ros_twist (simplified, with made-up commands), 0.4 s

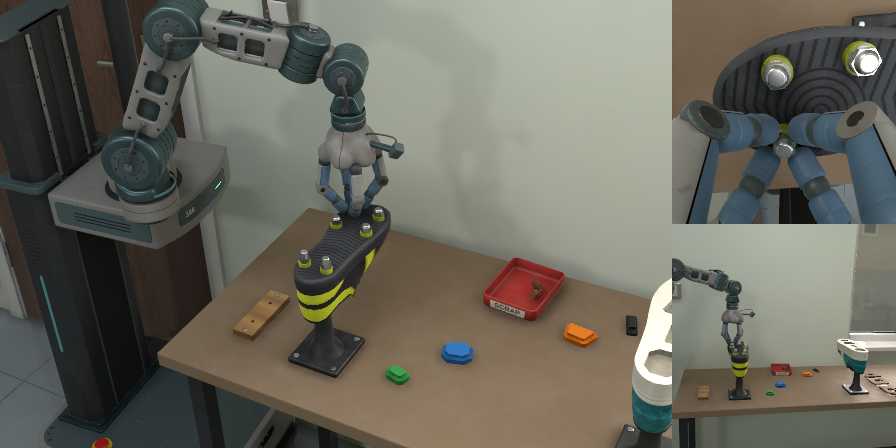R 541 -25 219, 0 0 -100, -83 -56 0, 16, tips 0 -18 156, 18 0 157, 0 18 157, -18 0 157. Base. Camera 1162 -1353 1157, -37 74 -56, 91 41 -5

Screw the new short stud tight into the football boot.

twist: {linear: {x: 0.000, y: 0.000, z: 0.000}, angular: {x: 0.00, y: 0.00, z: 0.00}}
gripper: {position: 0.027}
thumb: {thumb_x: 0.000, thumb_y: -0.005, thumb_z: 0.000}
index: {index_x: 0.005, index_y: 0.000, index_z: 0.000}
middle: {middle_x: 0.000, middle_y: 0.005, middle_z: 0.002}
ring: {ring_x: -0.008, ring_y: 0.000, ring_z: -0.001}
cmd_vel: {linear: {x: 0.000, y: 0.000}, angular: {z: 0.000}}
